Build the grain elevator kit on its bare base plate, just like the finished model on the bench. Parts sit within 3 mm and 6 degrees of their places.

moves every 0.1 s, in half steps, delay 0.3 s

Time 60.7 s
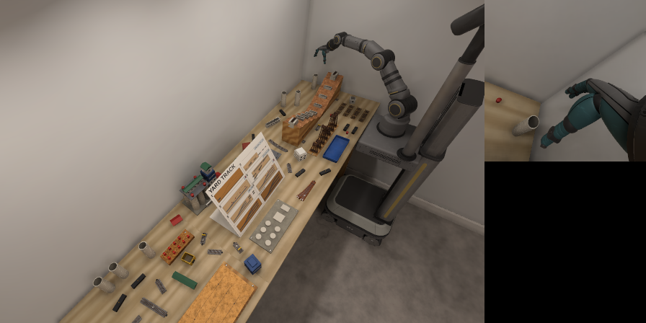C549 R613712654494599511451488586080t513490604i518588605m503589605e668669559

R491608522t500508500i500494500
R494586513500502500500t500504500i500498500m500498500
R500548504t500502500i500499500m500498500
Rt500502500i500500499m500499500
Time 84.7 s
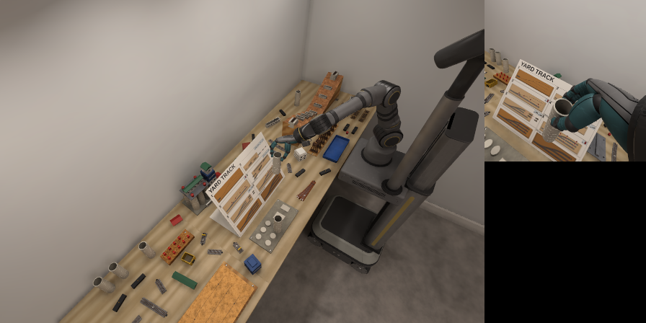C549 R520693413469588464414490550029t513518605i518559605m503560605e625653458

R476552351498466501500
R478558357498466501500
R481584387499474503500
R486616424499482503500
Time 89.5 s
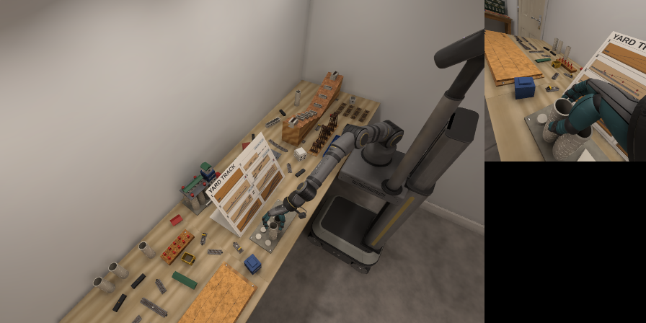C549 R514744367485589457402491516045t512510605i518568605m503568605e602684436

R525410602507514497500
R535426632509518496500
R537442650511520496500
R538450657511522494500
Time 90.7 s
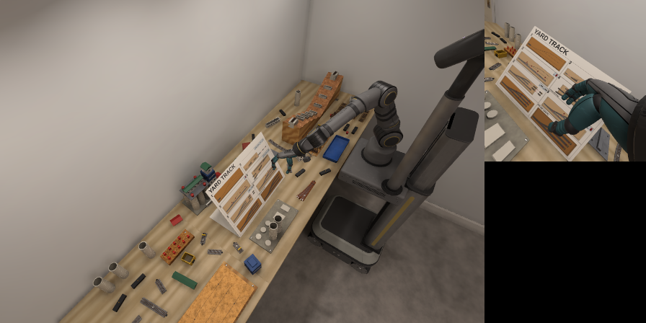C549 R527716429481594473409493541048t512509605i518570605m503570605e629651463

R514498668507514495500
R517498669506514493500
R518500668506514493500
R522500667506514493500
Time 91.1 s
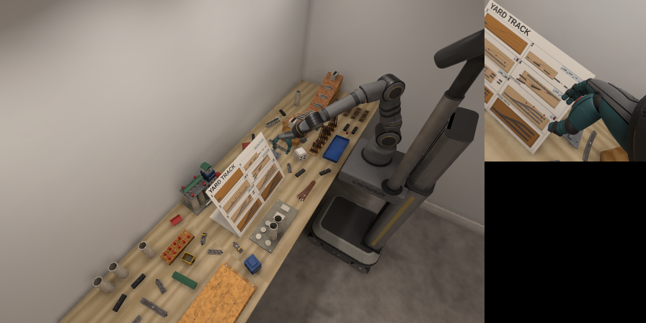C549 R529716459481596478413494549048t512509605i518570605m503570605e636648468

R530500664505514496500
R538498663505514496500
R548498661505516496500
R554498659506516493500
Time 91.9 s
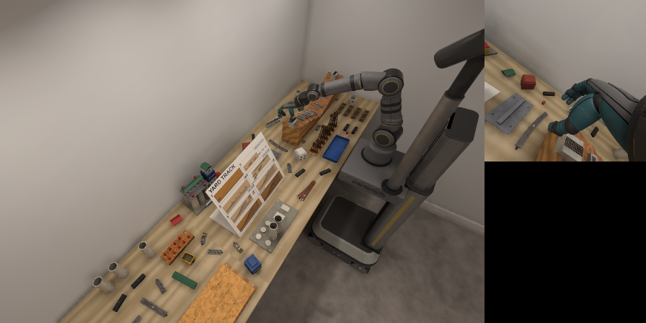C549 R542716515485598487423496563048t512509605i518570605m503570605e640648477

R563502656504514494500e501518559
R561504657506516493500
R557510658506518493500
R553516657505518492500
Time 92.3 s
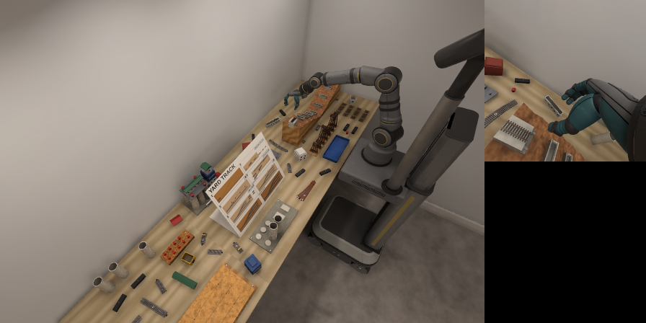C549 R553716542487599491428497569048t512509605i518570605m503570605e640650485

R548524657505520492500
R544532657505522492500
R540538656505522492500
R536540653505522492500
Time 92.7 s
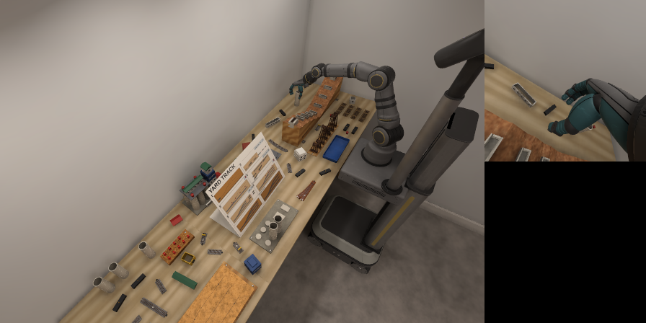C549 R563719570491599495436499577048t512509605i518570605m503570605e638657497

R530536632505520492500
R524530609505518492500
R517524592504514494500
R515530573504510494500
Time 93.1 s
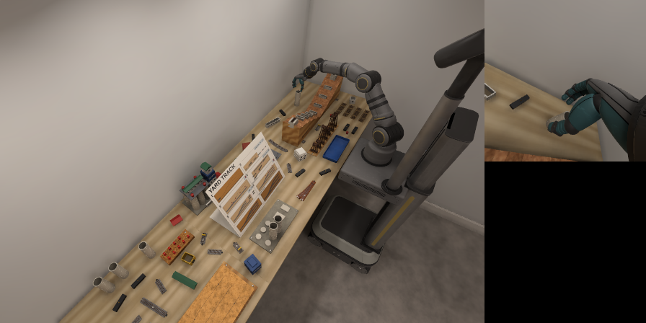C549 R570725596496600498446500584048t512509605i518570605m503570605e632672512

R511542551503508497500
R506540528
hold
hold
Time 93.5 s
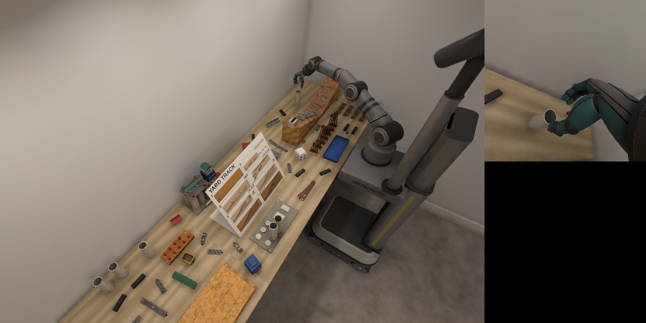C549 R573731610500600499452501588048t512509605i518570605m503570605e627691520

R500500500
hold
hold
hold
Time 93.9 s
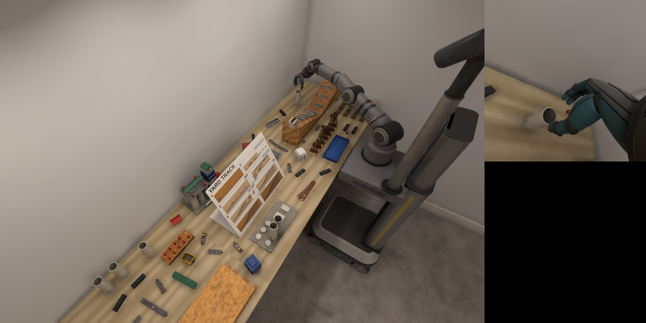C549 R573734611500600500453500588048t512509605i518570605m503570605e626694521

hold
hold
R499500498
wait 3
R500512500
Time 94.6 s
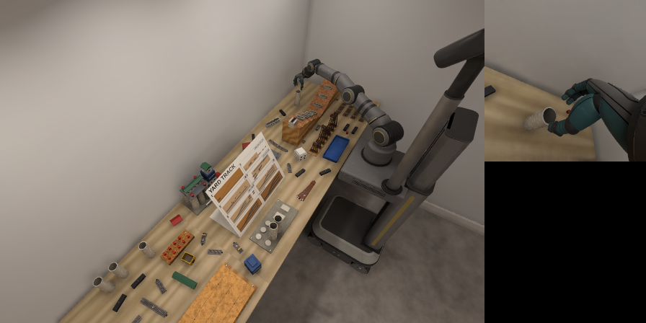C549 R573734611500600500453500588048t512509605i518570605m503570605e626693521

R502526499
R502546499
R502556499t500502500i500497500m500497500
R502554499t500505500i500495500m500495500
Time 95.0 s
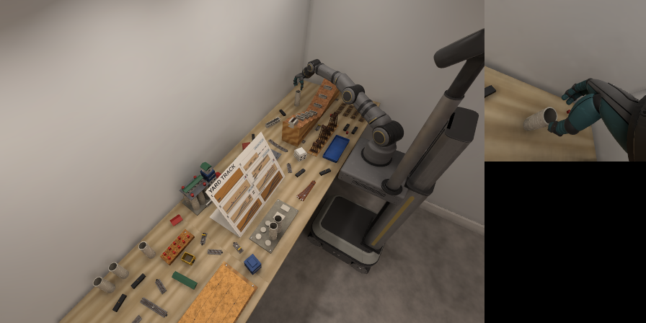C549 R573735611500600500453500588048t512509605i518570605m503570605e627692521

R500544500i500495500m500495500
R500524500t500504500i500495500m500495500
R500512500t500504500i500495500m500495500
Rt500504500i500495500m500495500
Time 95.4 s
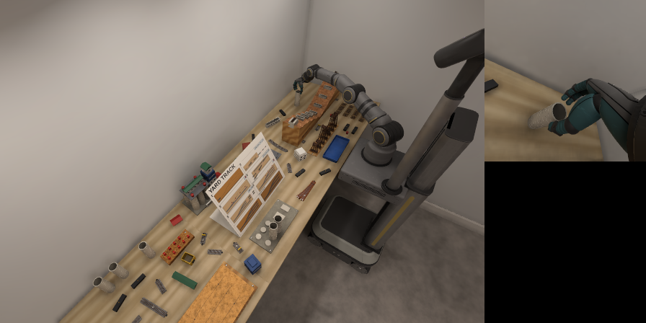C549 R574744611500600500453500588042t512512605i518567605m503567605e627692521

Rt500505500i500495500m500495500
Rt500505500i500495500m500495500
Rt500501500i500499500m500499500
Rt500505499i500498499m500499499
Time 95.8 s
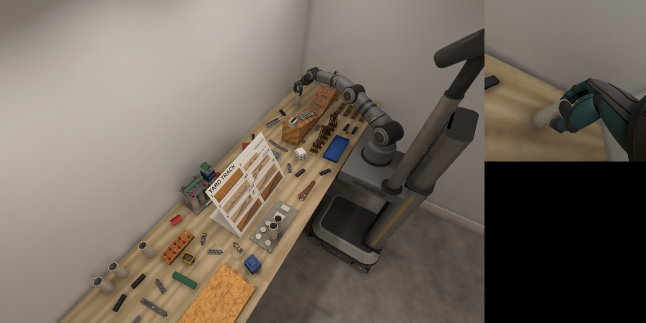C549 R574747611500600500453500588032t513516605i518561605m503561605e627692521

R500496500t501510498i500495499m500498499
R500482500t501512497i499493498m500496498
R504460499
R523428493500498500500t501511498i499492499m501495499
R548404486
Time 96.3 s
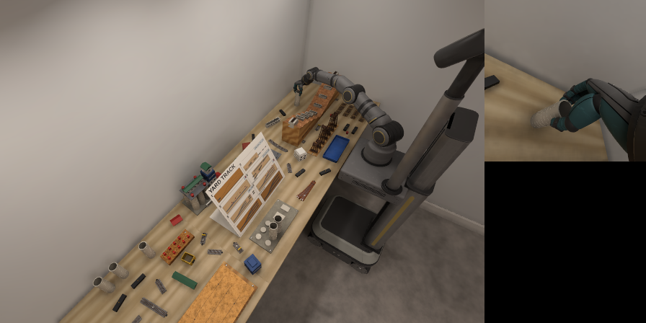C549 R574746611500600500453500588029t513518605i518559605m503560605e627692521

R576390480500496500500t500512498
R595392473500494500500
R608400468500492500500
R615408465
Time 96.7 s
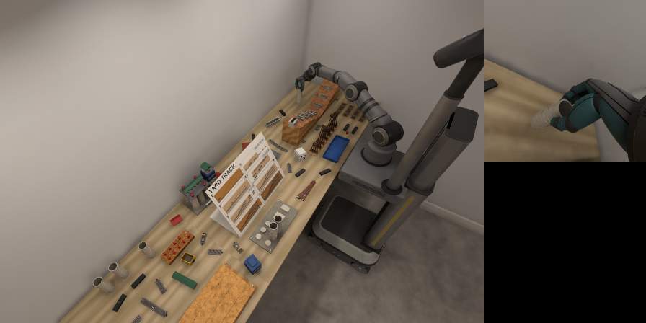C549 R578734610500600500452500588029t513518605i517559606m504560605e632681518

R623420464499494498500
R630432464497494499500
R633442463497492499500
R635450462498492501500
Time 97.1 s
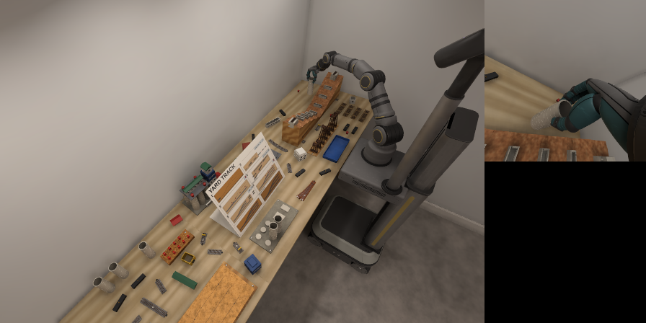C549 R597717604499600501449499586029t512518605i517559606m504560605e645664510

R633454461500492500500
R626458465500492500500
R600466471
R572476481
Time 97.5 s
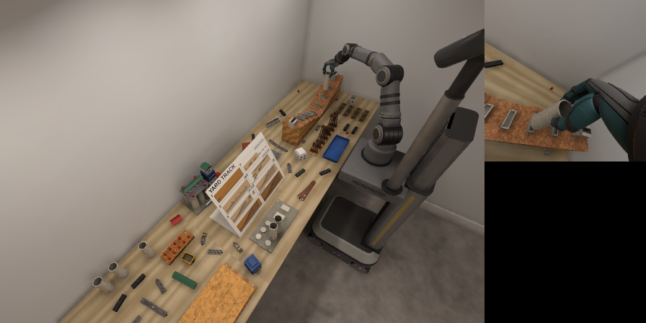C549 R620707598500600500445500584029t512518605i517559606m504560605e656655500

R539486490497498499500
hold
hold
hold
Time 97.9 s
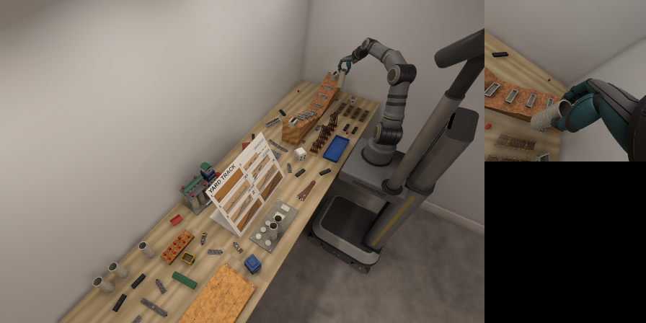C549 R637701593500600501443499582029t512518605i517559606m504560605e660653495

hold
hold
hold
R498502501
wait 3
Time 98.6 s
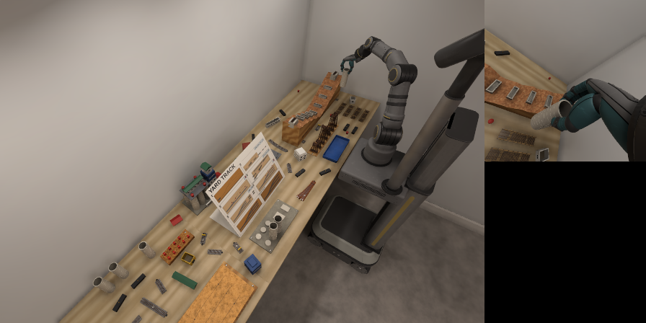C549 R638701592500600500443500582029t512518605i517559606m504560605e661653495

hold
B500502500
B500506500
B500511500
B500516500
B500521500
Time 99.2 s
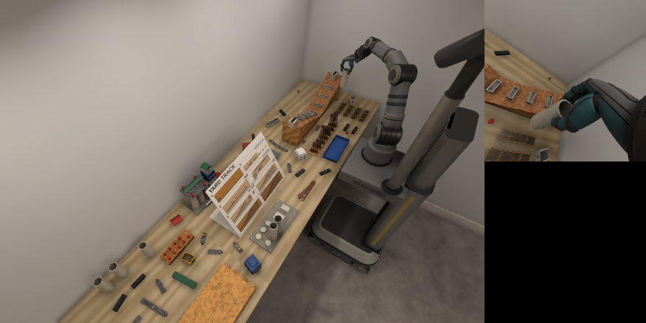C549 R638701592500600500443500582029t512518605i517559606m504560605e660653494

B500525500
B500529500
B500534500
B500539500
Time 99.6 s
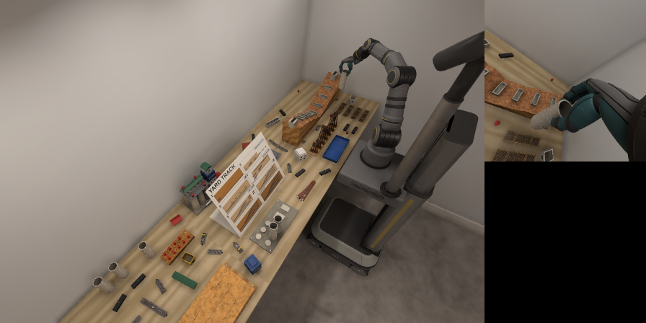C549 R634701587500600500443500582029t512518605i517559606m504560605e655653488

B500543500
B500546500
Rt502512498i500492498m499495499 B499550499
B499553499
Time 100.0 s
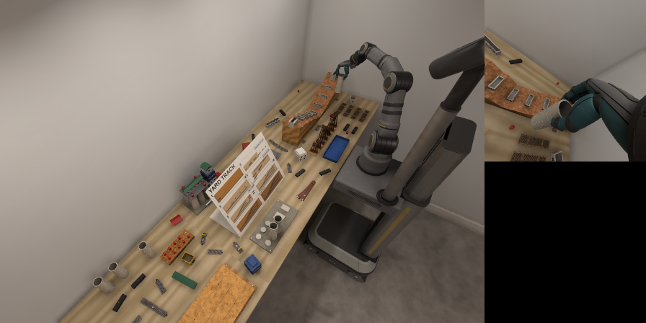C549 R625701575500600500443500582029t512518605i517559606m504560605e646653475

B500557500
B500560500
B500564500
B499566500
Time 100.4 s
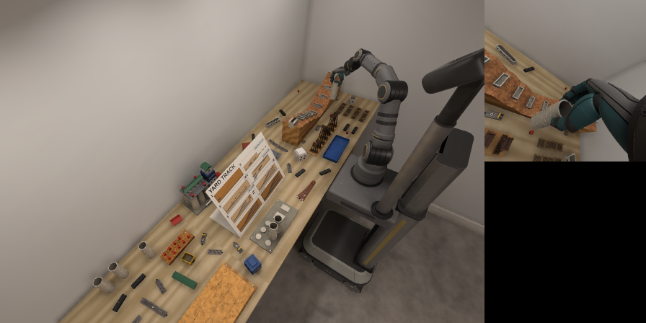C549 R613701558500600500443500582029t513517605i518558606m503559606e634653458

B499569500
B500571500
Rt500512498i500493498 B500573499
B500575499
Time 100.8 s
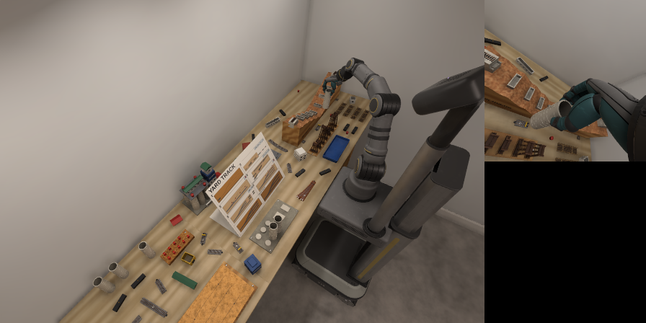C549 R597701536500600500443500582029t513517605i518558606m502559606e618653436

B499576500
B499578500
B500578500
B500579500
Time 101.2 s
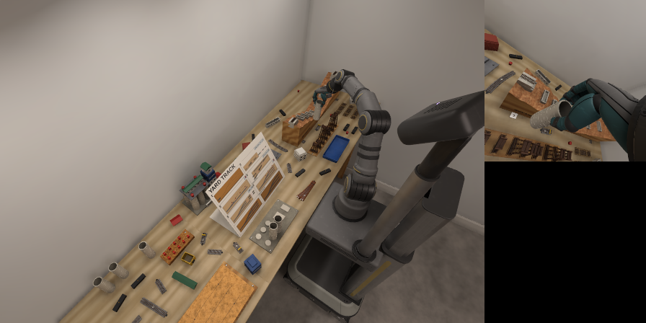C549 R579701512500600500443500582029t513517605i518558605m502559606e599653411

B500580500
B499580499
B500580499
B500579500
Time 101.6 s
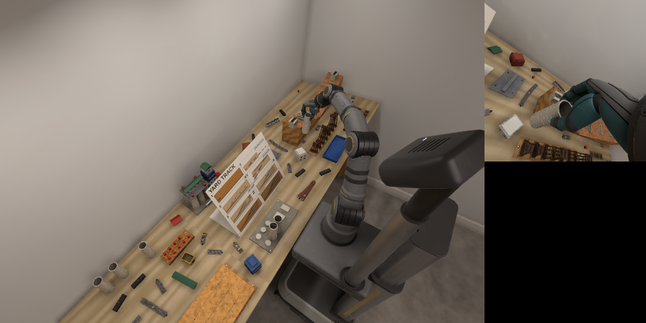C549 R560701486500600500443500582029t513517605i518558605m502559606e580653385

B500579500
B499578500
B499576500
B499574500
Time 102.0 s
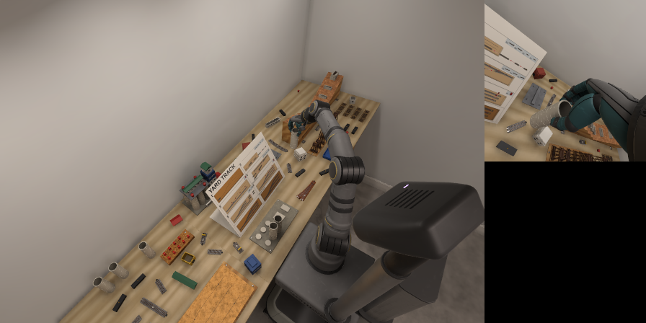C549 R541701459500600500443500582029t513517605i518558605m502559606e561653359

Rt499512497m501496498 B500573499
B500571499
B500569500
B500566500
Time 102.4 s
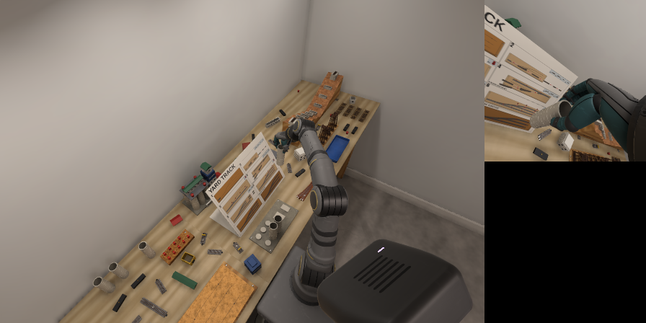C549 R522701434500600500443500582029t513517605i518558605m503559606e542653334

B500563500
B500560500
B499557500
Rt502512498 B499553500
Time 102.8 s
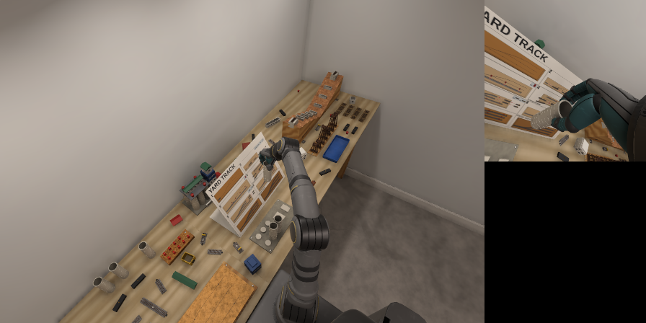C549 R506701412500600500443500582029t511517604i518558605m503560605e526653311

B500550500
B500546500
B500542499
B500538499
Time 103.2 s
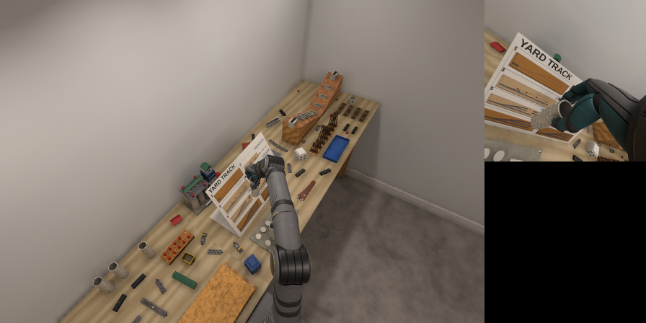C549 R492701393500600500443500582029t512517604i518558605m503560605e513653293

B500534500
B499529500
B499524500
B500520500
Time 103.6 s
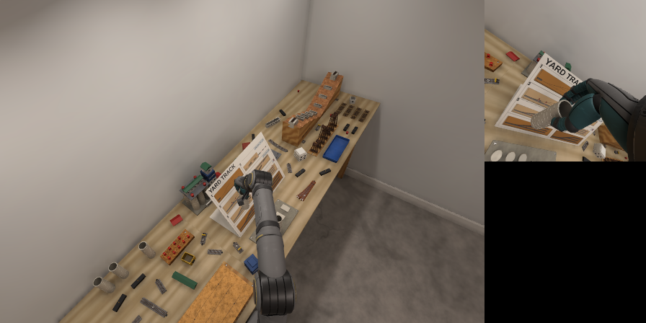C549 R482701379500600500443500582029t512517604i518558605m503560605e503653280

B500516500
B500511500
B500506500
hold
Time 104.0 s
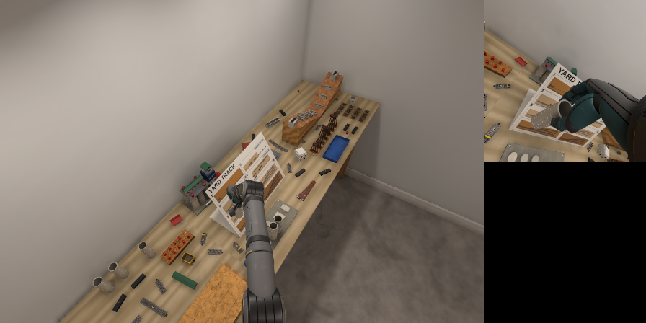C549 R476701372500600500443500582029t512517604i518558605m503560605e498653273

hold
hold
hold
hold
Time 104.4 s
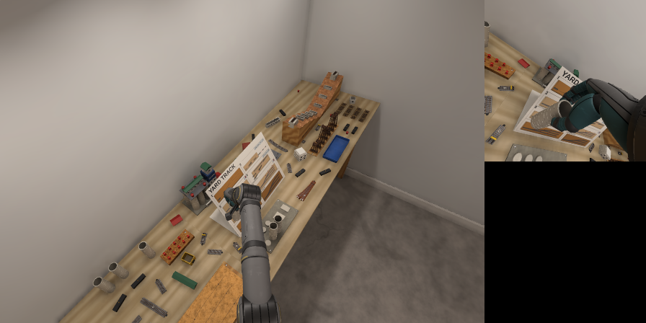C549 R475701370500600500443500582029t512517604i518558605m503560605e497653272

R513514495
R530532489500498500500
R560560477500496500500
R582584467500494500500
R600602460498494501500
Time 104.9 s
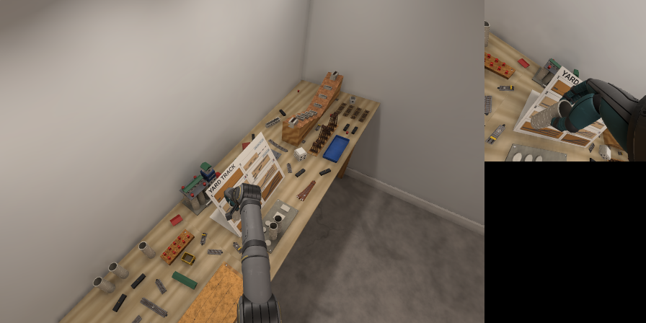C549 R476703369500600500443500582029t512517604i518558605m503560605e498652271

R608610457498494501500
R606612458498492501500
R597608461
R567594473500494500500
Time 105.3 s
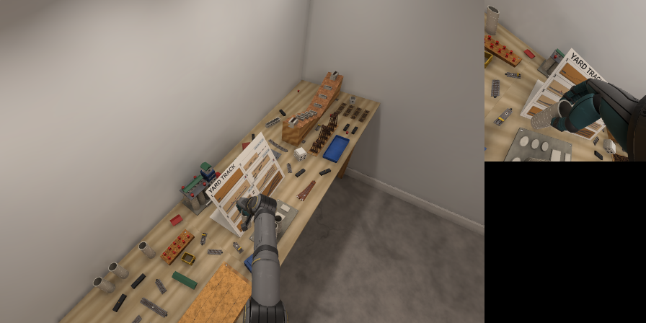C549 R490717364500600500440500580029t512517604i518558605m503560605e503652269

R537574484
R511544494
R501520497500500500500
Rt502512498m500496499
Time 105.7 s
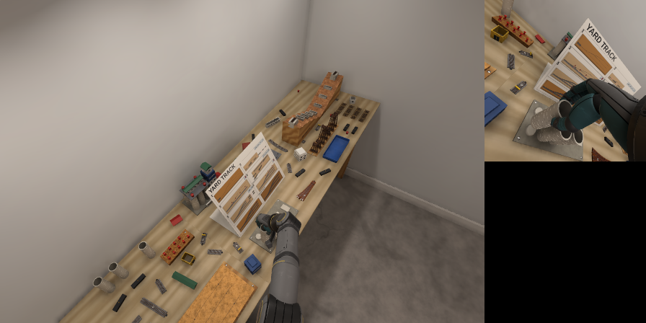C549 R506735358499600499437500578029t512517604i518558605m503559605e510655271

hold
R498498501
hold
hold
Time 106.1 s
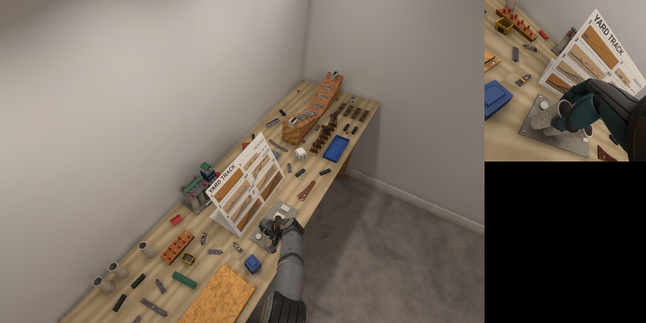C549 R507739357499600499437500578029t513517605i518558605m503559605e511655272

hold
R498498501
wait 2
R502502506
R504506511500498500500
R504510511
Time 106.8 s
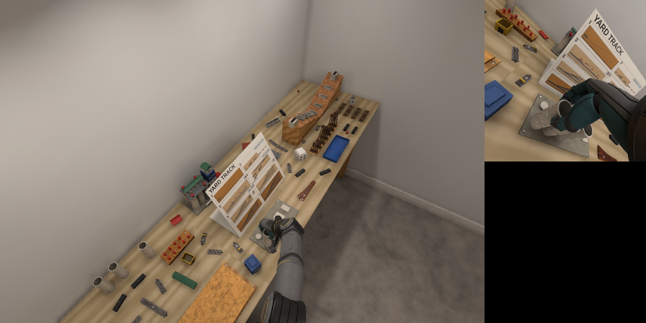C549 R506739357499600499437500578029t513517605i518558605m503560605e510655272

R503514507
R501516504
R501518502
R498520501
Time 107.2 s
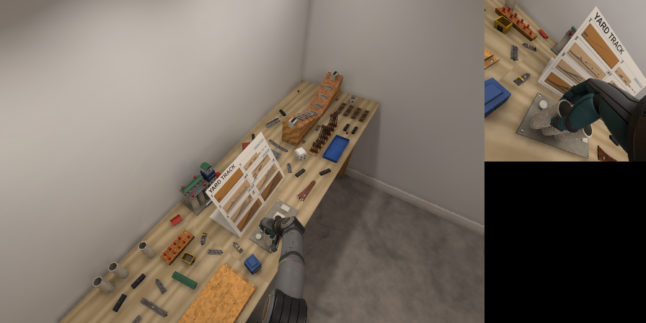C549 R507741359499600499437500577029t513517605i518558605m503560605e512657273

R498520501
hold
hold
hold
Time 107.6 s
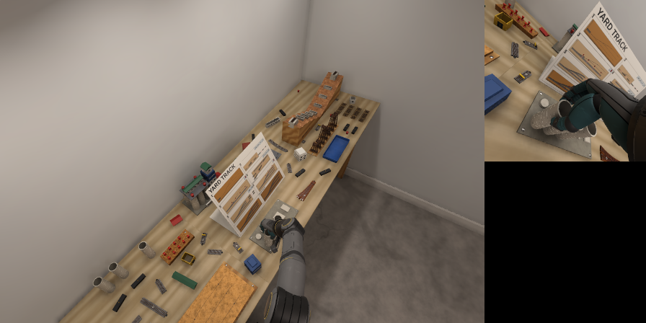C549 R507744359499600499437500577029t513517605i518558605m503560605e513658275

hold
R498500501t500506499i500496499m500498499
Rt501500500i500499500m500499500
Rt500499500i500501500m500501500
Rt500499500i500502500m500502500
Rt500498500i500503500m500503500
Rt500497500i500503500m500503500
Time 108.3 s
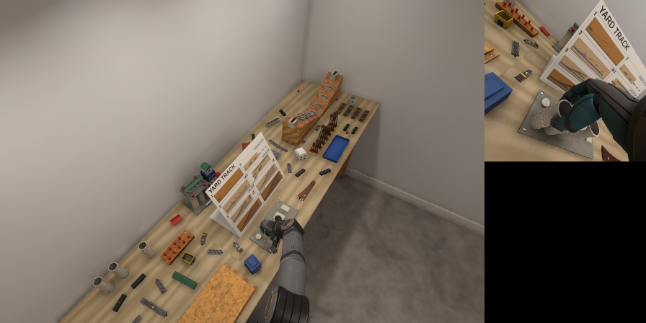C549 R507745359499600499437500577031t513516605i518559605m503560605e513658275

Rt500494500i500508500m500507500
hold
hold
Rt500499500i499502500
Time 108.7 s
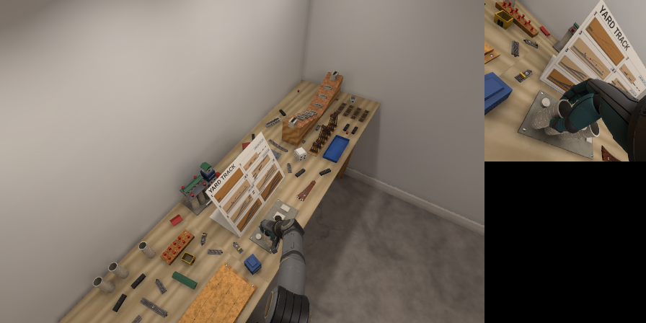C549 R507745359499600499437500577036t513514605i518562605m503563605e513658275

hold
hold
R498488501
R498468501
R484448497500498500500t500495500i500505500m501506500
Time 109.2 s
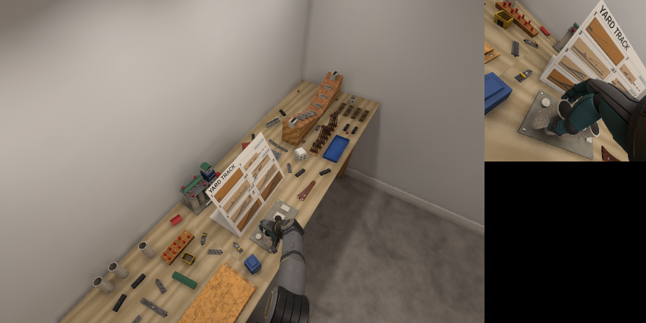C549 R507745359499600499437500577046t513510605i518569605m503568605e513658275

R457434493500494500500t500492500i500508500m501509500
R418446486500488500500
R379478479500482500500m500504500
R356508475500478500500
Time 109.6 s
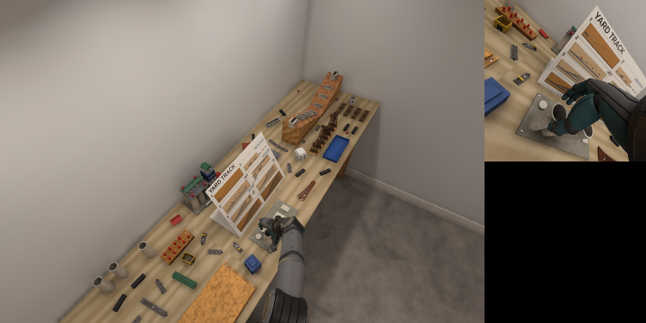C549 R505738358499600499436500577054t513506605i518573606m504573605e510656272

R346526472500476500500
R344528471500476500500
R344530471500476500500
R344530471500476500500
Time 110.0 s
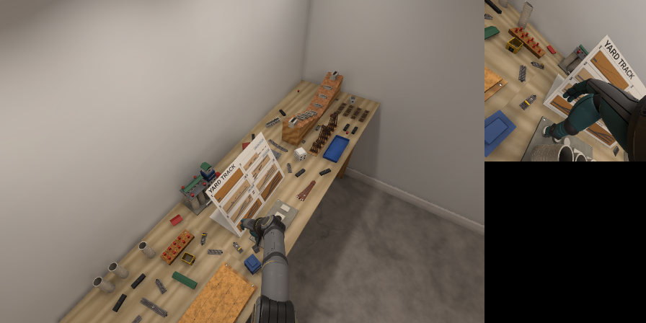C549 R483736355499600499427500568062t513502605i518577605m504577605e503653270

R344530471500476500500
R344528471500476500500
R346528470500478500500
R348530472502478499500
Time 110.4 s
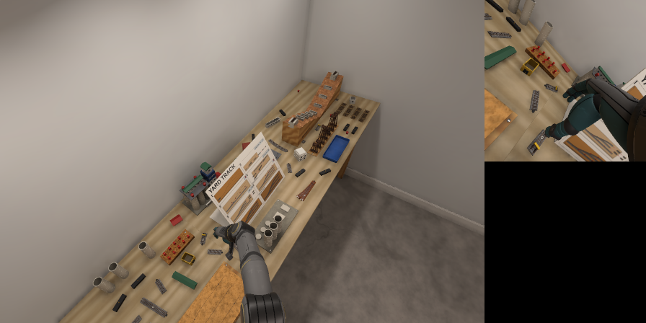C549 R456741350500600499418500557062t513502605i518577605m504577605e497654274

R353530472502478499500
R378536477501482502500
R422542485501488502500
R466540494
